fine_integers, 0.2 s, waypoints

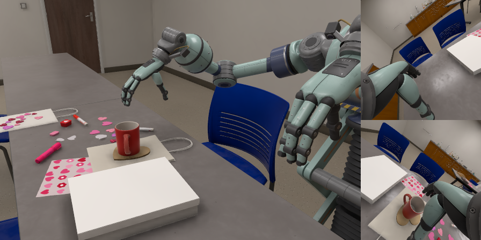R 567 -456 186, 2 -1 -100, 100 -4 2, 96, tips 15 -20 119, 21 113 120, 3 114 121, -13 114 117. L 544 128 276, 0 0 -100, -100 0 0, 96, tips 15 12 123, 21 -106 124, 4 -106 125, -13 -107 122. Camera 931 378 480, -47 -80 -37, -86 51 -1
56687,-45649,18563,22540,21585,153,9600,1488,-1956,11898,2121,11276,11974,349,11378,12146,-1276,11396,11738,54402,12751,27636,-22232,22188,19,9600,1505,1196,12309,2111,-10564,12424,395,-10618,12530,-1256,-10691,12154

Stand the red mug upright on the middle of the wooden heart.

done
